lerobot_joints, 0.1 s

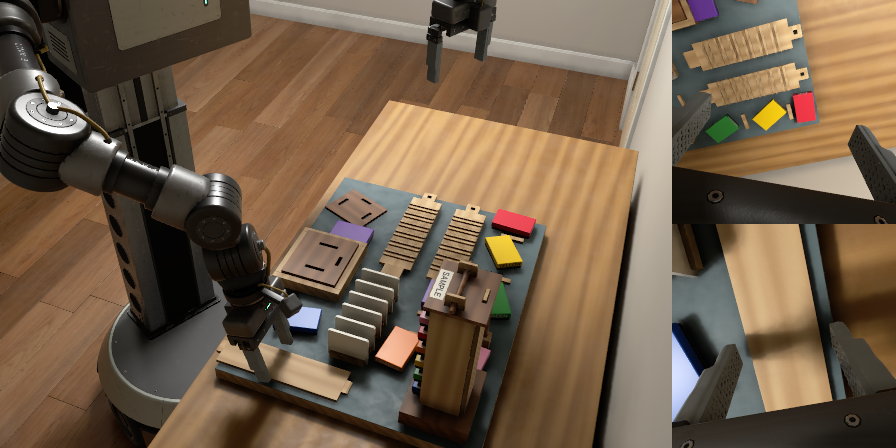R joints 84 19 -114 72 -51 -5 -62, 641 -168 867, 23 11 -97, 46 -89 1, 71. L joints 129 32 -129 94 -72 31 146, 550 313 1177, 0 0 -100, 0 100 0, 110. Torso joints 813. Base. Camera 1267 -574 1756, -58 50 -64, 65 76 0
{"right_j1.pos": 83.7, "right_j2.pos": 18.9, "right_j3.pos": -113.7, "right_j4.pos": 72.4, "right_j5.pos": -50.5, "right_j6.pos": -5.5, "right_j7.pos": -62.4, "right_grip.pos": 65, "left_j1.pos": 129.4, "left_j2.pos": 31.8, "left_j3.pos": -128.6, "left_j4.pos": 94.3, "left_j5.pos": -72.2, "left_j6.pos": 31.5, "left_j7.pos": 146.2, "left_grip.pos": 100, "t1.pos": 813.0, "forward.pos": 0.0, "left.pos": 0.0, "turn_left.pos": 0.0}

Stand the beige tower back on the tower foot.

{"right_j1.pos": 82.8, "right_j2.pos": 18.6, "right_j3.pos": -114.0, "right_j4.pos": 71.4, "right_j5.pos": -49.6, "right_j6.pos": -5.7, "right_j7.pos": -63.0, "right_grip.pos": 65, "left_j1.pos": 129.4, "left_j2.pos": 31.8, "left_j3.pos": -128.6, "left_j4.pos": 94.4, "left_j5.pos": -72.2, "left_j6.pos": 31.5, "left_j7.pos": 146.3, "left_grip.pos": 100, "t1.pos": 813.1, "forward.pos": 0.0, "left.pos": 0.0, "turn_left.pos": 0.0}
